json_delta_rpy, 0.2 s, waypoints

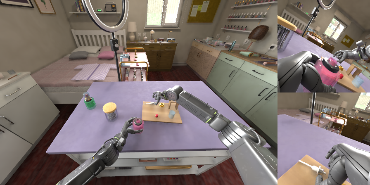R 654 -105 46, -2 45 -89, 100 8 1, 30, tips 13 10 91, 13 69 91, 5 36 62, -9 34 55, -18 33 50. L 460 1 47, 34 -91 -22, -94 -33 -10, 56, tips 13 -5 104, 17 -74 105, 4 -74 105, -11 -74 102, -23 -71 92. Base. Camera 160 3 520, 78 0 -62, 0 -100 0

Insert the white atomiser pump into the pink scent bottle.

{"right": {"position": {"x": 2.6, "y": -0.9, "z": -6.6}, "rotation": {"roll": 1.0, "pitch": 0.6, "yaw": -3.2}, "thumb": {"thumb_x": -0.7, "thumb_y": 0.3, "thumb_z": -0.1}, "index": {"index_x": -0.8, "index_y": 0.7, "index_z": 0.1}, "middle": {"middle_x": 0.0, "middle_y": 0.0, "middle_z": 0.1}, "ring": {"ring_x": 0.0, "ring_y": -0.1, "ring_z": -0.1}, "little": {"little_x": 0.2, "little_y": 0.0, "little_z": 0.1}}, "left": {"position": {"x": -0.3, "y": 0.1, "z": 0.4}, "rotation": {"roll": 0.0, "pitch": -0.1, "yaw": 0.0}, "grip": 0.52, "thumb": {"thumb_x": 0.9, "thumb_y": -35.5, "thumb_z": -7.1}, "index": {"index_x": -0.2, "index_y": 18.6, "index_z": -1.2}, "middle": {"middle_x": 0.3, "middle_y": 9.6, "middle_z": -1.2}, "ring": {"ring_x": 0.3, "ring_y": 4.9, "ring_z": 0.0}, "little": {"little_x": -0.1, "little_y": 2.9, "little_z": 0.9}}, "base": {"forward": 0.2, "left": 0.1, "turn_left": 0.0}}
